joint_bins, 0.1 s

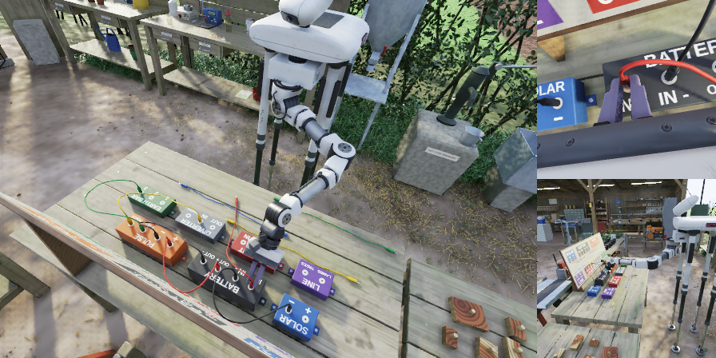R joints -65 85 94 87 -65 -47 -31, 920 201 97, 68 -1 -74, -1 -100 0, 11. Torso joints 661. Base. Camera 1208 311 854, -67 -24 -71, -42 90 9

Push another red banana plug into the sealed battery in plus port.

128 128 128 128 128 128 128 0 128 128 128 128
